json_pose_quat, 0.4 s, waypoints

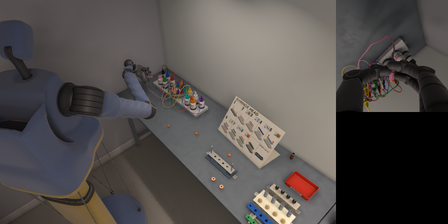R 986 -157 183, 45 -37 -81, 89 14 43, 0, tips 0 -11 159, 15 -1 156, -15 16 162. Base. Camera -585 -845 1402, 67 24 -70, 23 -97 -10
{"arm": {"position": [0.986, -0.157, 0.183], "rotation": [0.305, 0.655, 0.691, 0.024], "gripper": 0.000, "thumb": [0.000, -0.011, 0.159], "index": [0.015, -0.001, 0.156], "middle": [-0.015, 0.016, 0.162]}, "base": [0.000, 0.000, 0.000]}

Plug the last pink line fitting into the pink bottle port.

{"arm": {"position": [1.009, -0.167, 0.208], "rotation": [0.361, 0.758, 0.533, 0.103], "thumb": [0.000, 0.009, 0.143], "index": [0.015, -0.009, 0.150], "middle": [-0.015, -0.009, 0.148]}}
